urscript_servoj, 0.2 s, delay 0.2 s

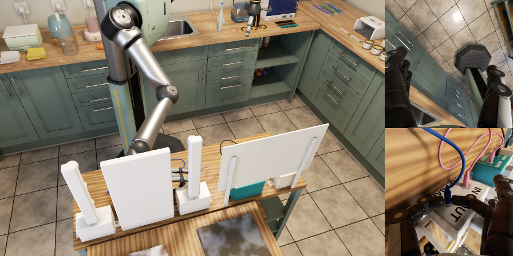R joints 48 7 99 80 -14 -104 -113, 512 -589 45, 71 30 -63, 48 45 75, 9, tips 0 -16 128, 23 78 145, 0 11 130, -23 78 145. L joints -31 135 18 104 -59 31 -138, 501 418 276, 0 0 -100, 0 -100 0, 126, tips 0 76 145, 23 -74 147, 0 -74 147, -23 -74 147. Torso joints 830. Base. Camera 787 -1162 994, -27 67 -70, 92 39 1
servoj([0.8453, 0.1150, 1.7231, 1.3892, -0.2495, -1.8104, -1.9636]) # right
rq_move(237) # right
set_thumb([0.000, -0.016, 0.128]) # right
set_index([0.023, 0.078, 0.145]) # right
set_middle([0.000, 0.011, 0.130]) # right
set_ring([-0.023, 0.078, 0.145]) # right
servoj([-0.5409, 2.3488, 0.3133, 1.8187, -1.0324, 0.5340, -2.4038]) # left
rq_move(0) # left
set_thumb([0.000, 0.076, 0.145]) # left
set_index([0.023, -0.074, 0.147]) # left
set_middle([0.000, -0.074, 0.147]) # left
set_ring([-0.023, -0.074, 0.147]) # left
set_torso([0.830])
set_base([0.000, 0.000, 0.0000])

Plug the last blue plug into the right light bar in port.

servoj([0.8183, -0.0617, 1.6228, 1.7672, -0.2298, -1.8307, -1.8262]) # right
rq_move(212) # right
set_thumb([0.000, -0.020, 0.129]) # right
set_index([0.023, 0.100, 0.131]) # right
set_middle([0.000, 0.018, 0.130]) # right
set_ring([-0.023, 0.099, 0.132]) # right
